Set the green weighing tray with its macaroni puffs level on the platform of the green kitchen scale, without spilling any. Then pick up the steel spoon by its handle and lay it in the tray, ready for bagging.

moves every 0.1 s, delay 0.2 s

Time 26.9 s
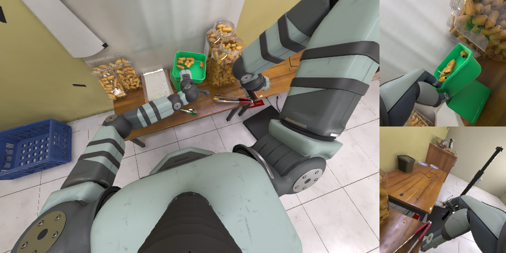C570 R572623345501592540599494511080t513490603i518589604m503590605r489590602e558520308 L492634365487589544513546412000t508466604i515458604m506456606r492464547e434602285

L500499500500497500500
L499498500500496500500t508473486
L499498501499494500500
L500498501499491500500
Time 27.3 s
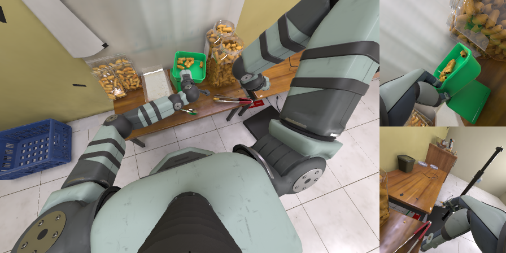C570 R572623345501592540599494511080t513490603i518589604m503590605r489590602e558520308 L492634365486589544515546412000t509466604i515458604m506456606r492464547e435602286

L500498500499489500500
L499497500499489500500t509473486m498513492
L499497501499489500500
L500498501499489500500
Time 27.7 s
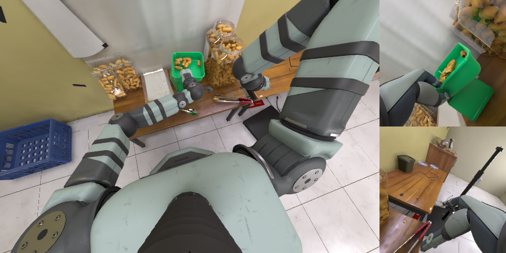C570 R572623345501592540599494511080t513490603i518589604m503590605r489590602e558520308 L491634365481590540527544414000t509467604i515458604m506456606r492464547e442601287

L500498500500489500500
L499499500500490499500
L499499500499492499500t508474487i502515493
L500499500499493500500
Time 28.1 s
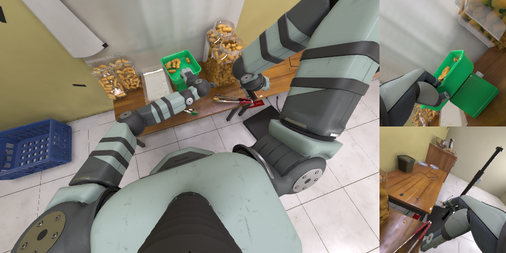C570 R572623345501592540599494511080t513490603i518589604m503590605r489590602e558520308 L491633365475590535541543420000t511466604i514456605m503456605r492464547e449599288

L500499499500495500500
L500499499500496500500i498517491
L499499500
hold
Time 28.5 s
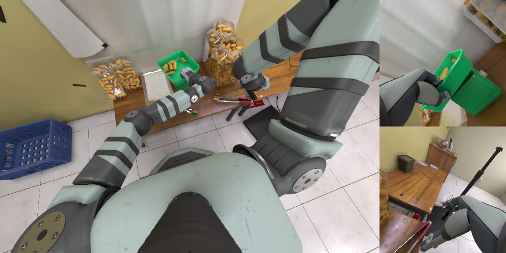C570 R572623345501592540599494511080t513490603i518589604m503590605r489590602e558520308 L491633365472591532549542423000t513466604i519456605m503457605r492464547e453599288

hold
L500499499501502500500
L501500499501503500500
L502500499501504500500
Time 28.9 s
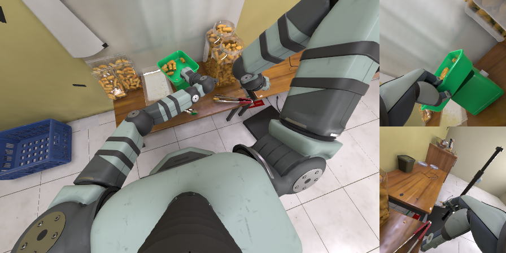C570 R572623345501592540599494511080t513490603i518589604m503590605r489590602e558520308 L491633366472591531549542424000t513466604i518456605m503457605r492464547e453598288

L502500499500505501500
L502500499500506501500t505474487i497518491m501511494
L502500499500505500500
L502500499501504500500i497519490
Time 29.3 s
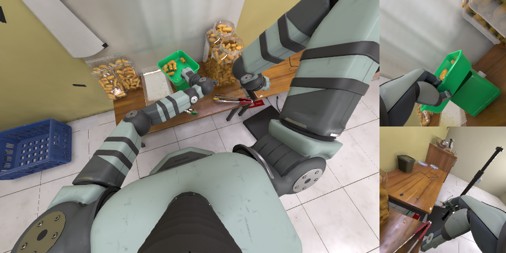C570 R572623345501592540599494511080t513490603i518589604m503590605r489590602e558520308 L492634366473590534544543421000t514466604i518456605m503457605r492464547e451599288

L501500499501503500500
L500500499500502500500i496519489
hold
L500499499
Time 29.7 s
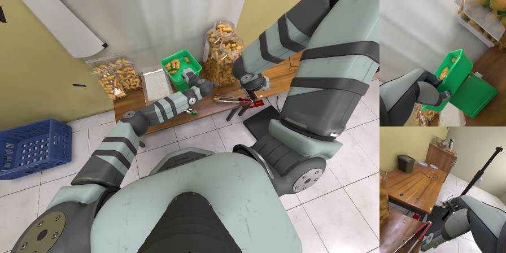C570 R572623345501592540599494511080t513490603i518589604m503590605r489590602e558520308 L492634366475590536539543419000t514466604i519456605m504457605r492464547e449600288

hold
hold
hold
Lt504480491i498515493m500508496
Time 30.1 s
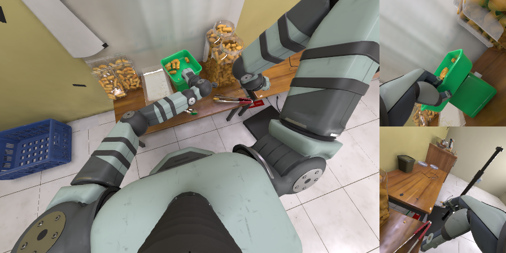C570 R572623345501592540599494511080t513490603i518589604m503590605r489590602e558520308 L493634365475590535539543418000t514466604i518456605m504457605r492464547e449600287

Lt501493498i499505498m500503499
Lt500501500i501500500m500499500
Li501500500
Lt501500500i500500499
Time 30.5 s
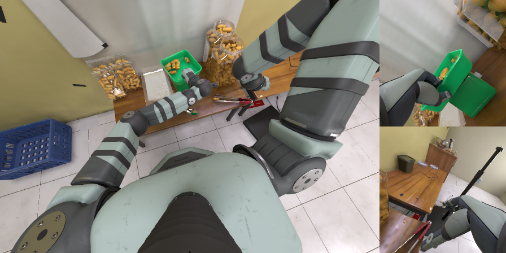C570 R572623345501592540599494511080t513490603i518589604m503590605r489590602e558520308 L493634365475590535539543418000t513467604i518455605m504457606r492464547e449600287

Lt501500499i500499499m500499499
Lt500503500i500497500m500497500
Lt500507500i500493500m500491500r500501502
Lt499510500i500490500m500489500r500501504
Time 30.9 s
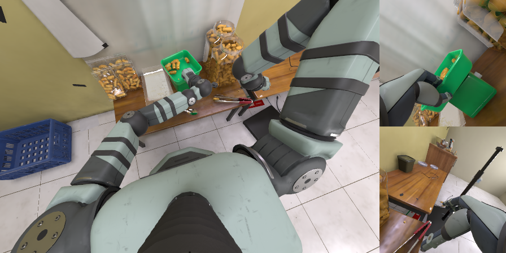C570 R572623345501592540599494511080t513490603i518589604m503590605r489590602e558520308 L493634365475590535539543418002t514469604i519453605m504455605r492464547e449600287

Li501492500m501491500r500501505
Lr500501505
Lr500501504
L500498499i501499500
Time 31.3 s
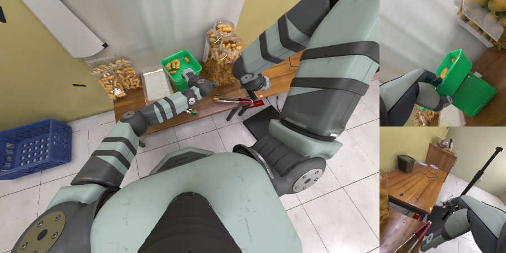C570 R572623345501592540599494511080t513490603i518589604m503590605r489590602e558520308 L493634365475590535539543418022t513478604i519444605m505444605r492465551e449600287

L500491499t500502500i500498500m500498499r500500502
L500482498i500498500
L500474494500501500500t500505500i500495500m500495500
L500471488499502499500t500502500i500498500m500497500
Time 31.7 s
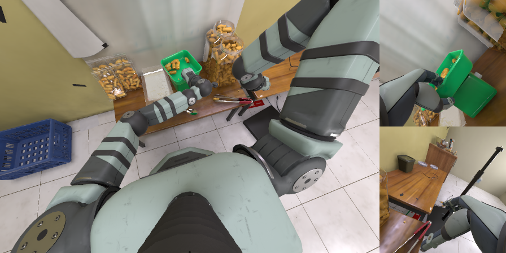C570 R572623345501592540599494511080t513490603i518589604m503590605r489590602e558520308 L493631365475590536539543419025t513480604i520442605m505442605r492466555e448598288

L498478477498504496500t500505500i500495500m500495500
L496488466497507493500t500502500i500498500m500498500
L494495464497508492500t500505500i500495500m500496500
L495497468497507494500t500502500i500499500m500498500
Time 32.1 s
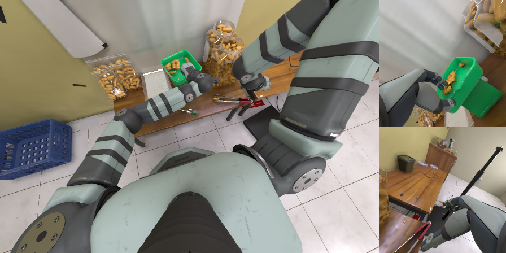C570 R572623345501592540599494511080t513490603i518589604m503590605r489590602e558520308 L493622358481592535537539416034t513484604i520437605m505437605r492466555e439600287

L496498473497505495500t500505500i500496500m500495500e484510492
L497499480498504496500t500506500i500495500m500494500
L499500488i500495500
Lm500498500
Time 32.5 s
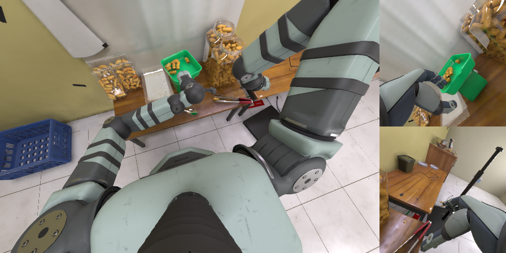C570 R572623345501592540599494511080t513490603i518589604m503590605r489590602e558520308 L491621345493594532532533411042t513488604i520433605m505433605r492466555e431604284

hold
hold
hold
Lt500502501i499497501m500504499
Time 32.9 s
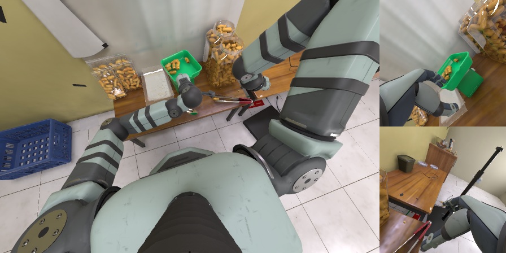C570 R572623345501592540599494511080t513490603i518589604m503590605r489590602e558520308 L491621343494595532531532410050t513492604i520430605m505430605r492466555e431605284

Lt500508501i497491501m499517492
Lt500513500i495486499m499528477
Lt500515499i494486498m500527464
Lt500511498
Lm500505483
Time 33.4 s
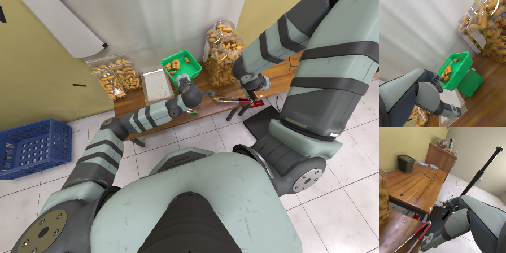C570 R572623345501592540599494511080t513490603i518589604m503590605r489590602e558520308 L491621343494595532531532410056t512505605i515415605m504458581r492466555e431605284

Lm501501493
Lm501500496
L499501499499501499500t500496501i500501500
L496508498498503497500
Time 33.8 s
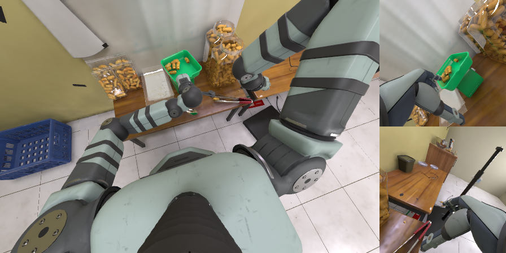C570 R572623345501592540599494511080t513490603i518589604m503590605r489590602e558520308 L491621343494595532531532410061t512511603i513411604m505463564r492466555e431605284

L492517496498505495500t500487502i500508502m500501499r500500499
L489525494496508493500t500496501i500505501r500501500
L488528494495511491500t500496498i500507497r500500501
L488528494495513490500t500497495i500505495r500500501
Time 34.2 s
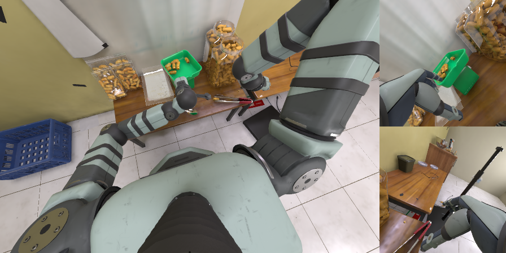C570 R572623345501592540599494511080t513490603i518589604m503590605r489590602e558520308 L489628342503596528526526407048t512502605i513417605m505464562r492466555e427613277

L489524495495512490500t500496494i500505494
L492516497497507493500t500497494i500504494
L496507498t500495496i500503498e505508488
L499500500500501500500t500491499i500509499m500500499r500500498e492497503
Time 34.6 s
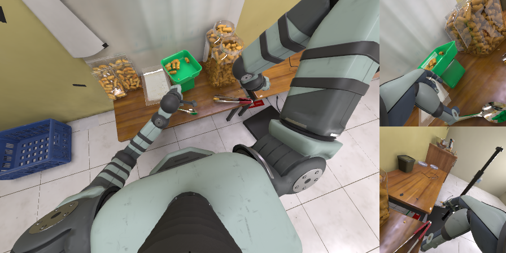C570 R573623345501592540599494511080t513490603i518589604m503590605r489590602e558520308 L485637340519596519514517402041t513498600i513424600m505464562r492466556e431629260

L499499500t500499497i500500498m500499500r500500499e493494507
Lt500496499i500504499e494495507
Lt501491499i501509499m500500498r500500498e495494508
Lt500503499i500497499m500500501r500500501e496493509
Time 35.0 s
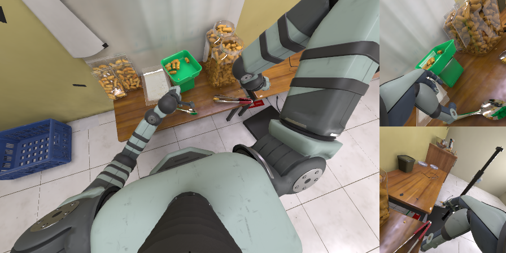C570 R572623345501592540599494511080t513490603i518589604m503590605r489590602e558520309 L485638340520596519513517402033t513492596i513429597m505463562r492466555e430630259

Lm500500501e496492510
Le495491511
Le495489513
Lt500501500e494487514
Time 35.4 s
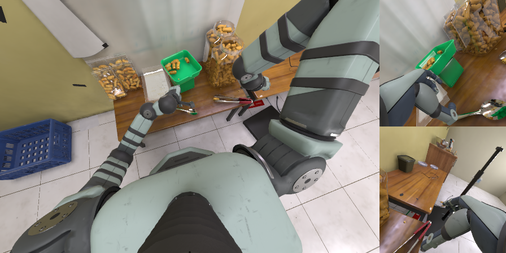C570 R572623345501592540599494511080t513490603i518589604m503590605r489590602e558520308 L485638340520596519513517402035t513493595i513428596m505463562r492466555e428627262

Le493484515
L500500499e491481517
Le490478518
Le489474518
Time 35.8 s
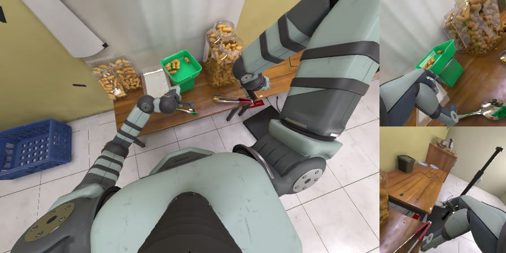C570 R572623345501592540599494511080t513490603i518589604m503590605r489590602e558520308 L485638340520596519513517402038t513495595i513426596m505463562r492466556e424620270

L499499499e488470518
Le488467518
Le489464518
Le491462517
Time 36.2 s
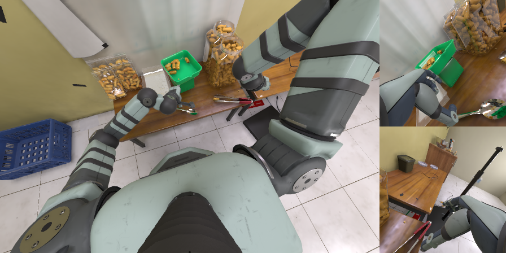C570 R572623345501592540599494511080t513490603i518589604m503590605r489590602e558520308 L485638340520596519513517402038t513495595i513426596m505463562r492466556e420611276

Le494460516
L498503499498502498500t500497497i500504496e488465510
L494510498495507493500t500497500i500503500e476478496
L492515497493512489500t500492499i500508499m500500498r500500498e468495484
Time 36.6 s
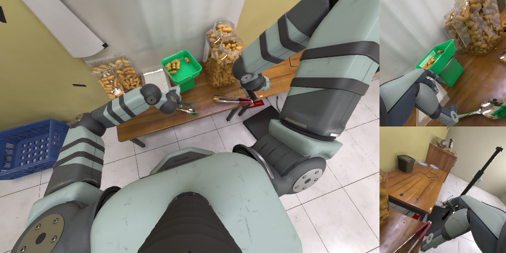C570 R573623345501592540599494511080t513490603i518589604m503590605r489590602e558520308 L485638340520596519512517402037t513495595i513426595m505463562r492466556e415595283

L492515497494514488500t500499498i500502498m500501500r500500499e471507479
L493515498494514488500t500498496i500502497m500500501r500500501
L493515498494514488500t500499497i500501498m500500501r500500501
L494518498495513489500t500497498i500503499
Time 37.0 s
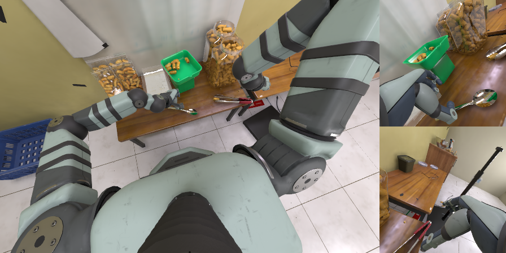C570 R573622345501592540599494511080t513490603i518589604m503590605r489590602e558520308 L482646338538592503495505400029t513490592i513432592m505464562r492466555e402591277

L494522498495511491500t501496500i501505500
L496524498496509493500t501495500
L498524499498505495500
L499520499t499500500
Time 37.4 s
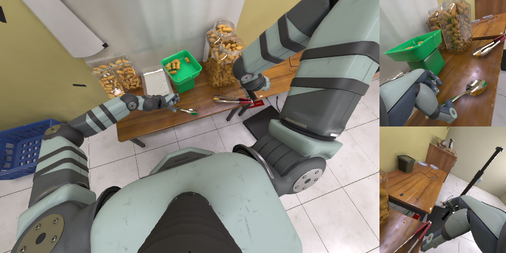C570 R573623345501592540599494511080t513490603i518589604m503590605r489590602e558520308 L480655337550586489478500402023t513486591i514437592m505463562r492466556e400595273

Lt500497499i501506498m500500499r500500499
L500501499t500501500i500501500m499500500r500499500
Lt500499500i500501500m499500500r500499500
Li499497501m500500501r500500501
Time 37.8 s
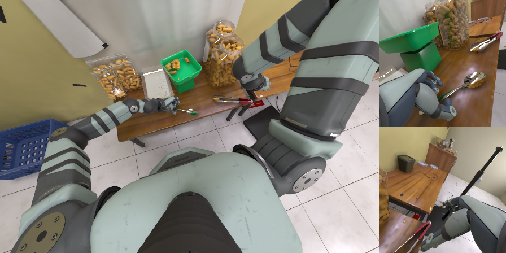C570 R573623345501592540599494511080t513490603i518589604m503590605r489590602e558520308 L480660337551585488477500403019t513484590i514440591m505463562r492466555e401598272

L500501500t500499500i499499500
L501505502i500499500r500501500
L502509503500501500500i500501500
L502512503t501496499i501504499m500500499r500500499
L501514502t501499500i500501500e507510500
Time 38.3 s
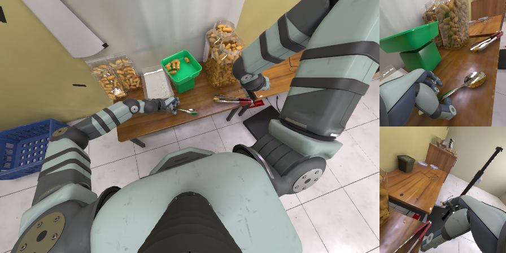C570 R573623345501592540599494511080t513490603i518589604m503590605r489590602e558520308 L480662338551585488477500403019t513483590i514439591m505463563r492466556e402599273

L501512501t501495499i501504499
L501509500t500501501i500500501
L500507500t500499500i500501500
L500506499t500501501i500499501m500500501r500500501
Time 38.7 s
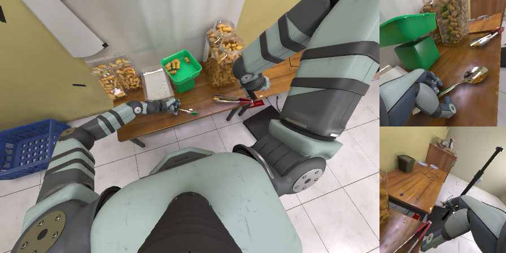C570 R573622345501592540599494511080t513490603i518589604m503590605r489590602e558519308 L481667339551585487476500403014t514479590i515442591m505463562r492466555e404602273

Li500499500
hold
Lm500500502r500500503
hold
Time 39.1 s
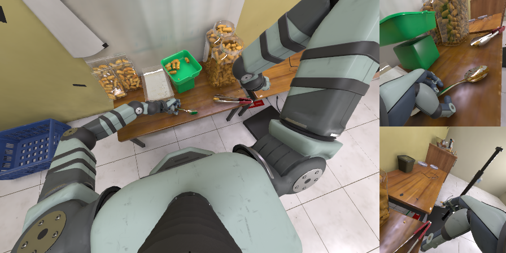C569 R572622345501592540599494511080t513490603i518589604m503590605r489590602e558520309 L481667340551585488476501403015t514480591i514441591m505464561r492466554e405602274

L499505497499500499500m500500503
L499503497
L499499497r500500503
L500497498t500497499i500503500m500499501r500500501
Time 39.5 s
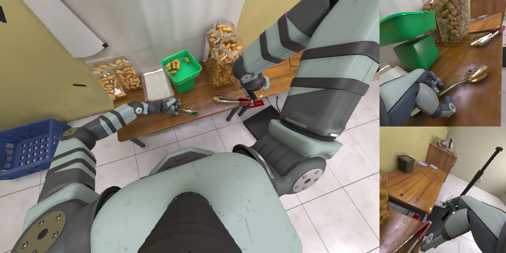C569 R572622345501592540599494511080t513490603i518589604m503590605r489590602e558520309 L481667340551585488476501403015t514480591i514441591m505464562r492467555e404602273

Lt500495499i500505500
Lt500495500m500500499
Li500505500
Li500505500
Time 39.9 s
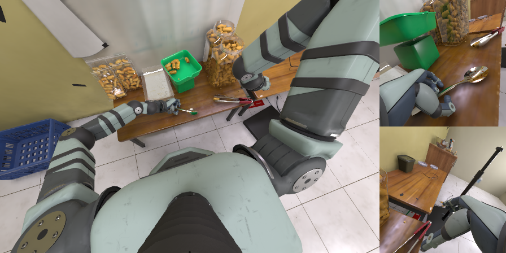C570 R573622345501592540599494511080t513490603i518589604m503590605r489590602e558519308 L481667339552585487476500403010t514477590i514445591m505463563r492466556e404601273

Lt500499500i500505500
Lt500498500i500505500
Lt500497500i500505500
Lt500497500i500505500
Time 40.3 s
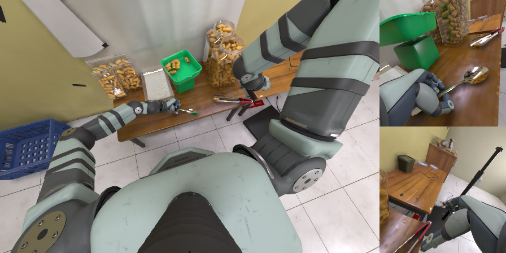C570 R573622345501592540599494511080t513490603i518589604m503590605r489590602e558519308 L481667339552585487476500403005t514474591i515450592m505464562r492466556e404601273

Lt500496500i501505500
Lt500499499i500501499r500500499
Lt501497497i501503497m500500498r500500498
Lt501496497i501504497m500500497r500500497
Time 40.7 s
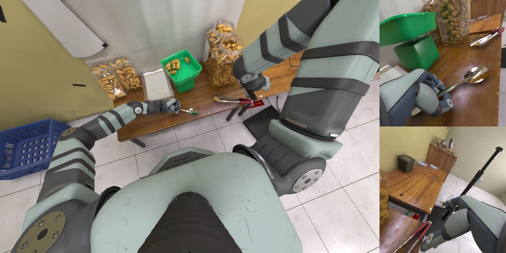C570 R573622345501592540599494511080t513490603i518589604m503590605r489590602e558519308 L481667339552585487476500403001t514472591i516454593m505464562r492466556e404601273

Lt501495498i501505498
Lm500500497r500500498
Lr500500498
Lm500500497r500500498
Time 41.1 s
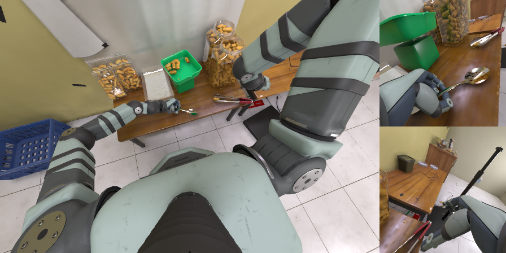C570 R573622345501592540599494511080t513490603i518589604m503590605r489590602e558519308 L481667339552585487476500403000t515472590i516455592m505464559r492466553e404601273

L500498499t500495498r500500498
L500495499
L499491499i501505497m500500498r500500498
L499487499
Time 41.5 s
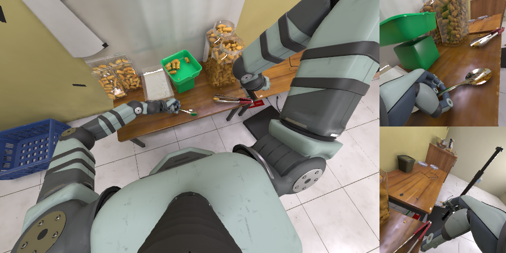C570 R573622345501592540599494511080t513490603i518589604m503590605r489590602e558519308 L481666339552585487476500403000t515472590i516455592m505464556r492466551e404601273

L500484498
L500482496t501497499i500504498m500499498r500499499
L499481494t501498500i500503499m500499500
L499482493m500500501r500499500e494495497
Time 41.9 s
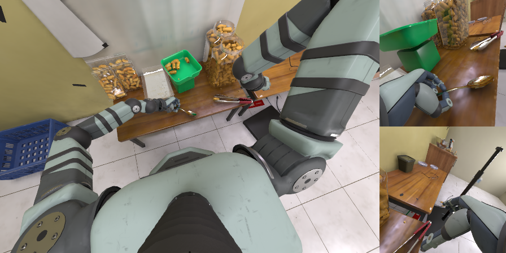C570 R573622345501592540599494511080t513490603i518589604m503590605r489590602e558519308 L481661338552585487476500403000t514471590i516455592m505464555r492466549e401598273

L500486494m500500502r500499501
Lm500500502r500500502
L500498499
hold
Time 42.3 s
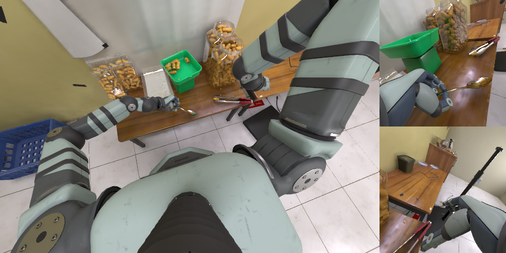C570 R573623345501592540599494511080t513490603i518589604m503590605r489590602e558520309 L480655336552585487476500403000t515471590i516455592m505463555r492465549e399596272

hold
L500493500
L500486501
L500478501501499501500
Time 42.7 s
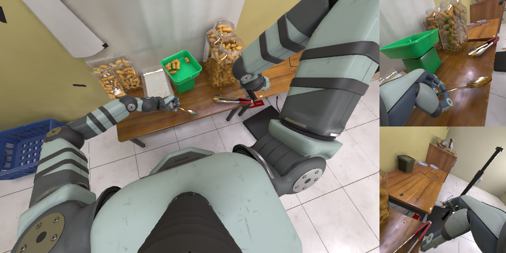C570 R573623345501592540599494511080t513490603i518589604m503590605r489590602e558520309 L480654336552585487476500403000t515471590i516455593m505463556r492465550e399596272

L500472500
L500465501500499501500e497484505
L500460502
L500455502500498501500
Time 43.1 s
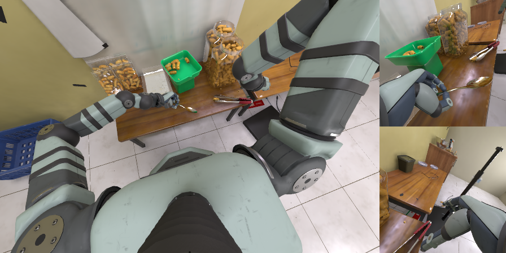C570 R573623345501592540599494511080t513490603i518589604m503590605r489590602e558520308 L480644336551585488477500403000t515471590i516455593m505463556r492465550e397590274

L500453503
L500454509500498501500e504474509
L500457517500497502500e510477512
L500467528501496502500e516478515
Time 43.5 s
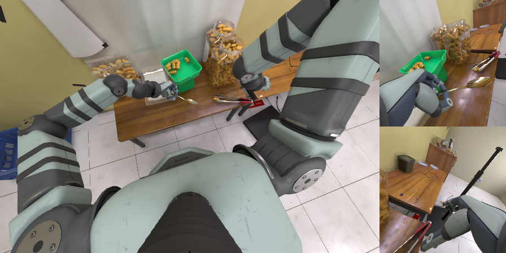C570 R573622345501592540599494511080t513490603i518589604m503590605r489590602e558519308 L480627338550586489479500402000t515471590i516455593m505463556r492465550e397580276

L500479538501496502500e521481517
L500489544500496503500e528485519
L500494546501496503500e533490520
L500497544501496502500
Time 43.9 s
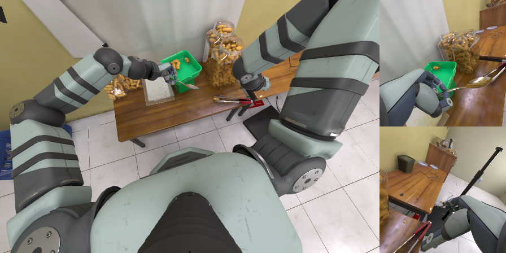C570 R572623345501592540599494511080t513490603i518589604m503590605r489590602e559520308 L480613352548587493485500401000t515471590i516455592m505463556r492465550e406570284

L499501541501496502500i501504497m500500501
L499503536
L499504532501498501500t500497499i501505496m500500499r500499499
L499506527501498501500m500500498
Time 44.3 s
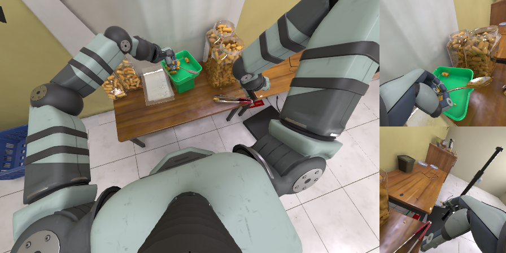C570 R573623345501592540599494511080t513490603i518589604m503590605r489590602e558520308 L480613371545589495490500400000t515471591i516455592m505463557r492465550e421566291

L499506523501498501500r500499498
L499506518t501496498m500500498
L499503512501499500500i501505496
L499501506r500500499
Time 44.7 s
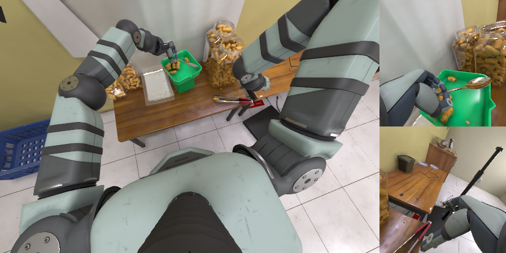C570 R573623345501592540599494511080t513490603i518589604m503590605r489590602e558520308 L480615382544590497492500400000t515471591i516455592m505463555r492464549e437565294

L499499501501499500500m500499499
L499499499
hold
hold
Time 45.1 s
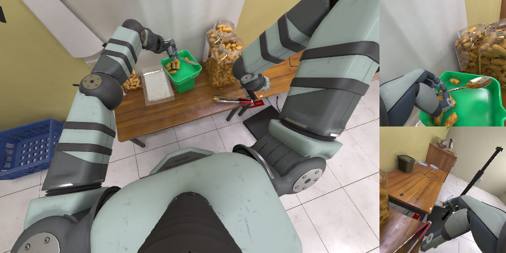C570 R572623345501592540599494511080t513490603i518589604m503590605r489590602e558520308 L480616385544590498493501400000t515471590i516455592m505462553r492464548e441565294

hold
hold
L500500497
hold
hold
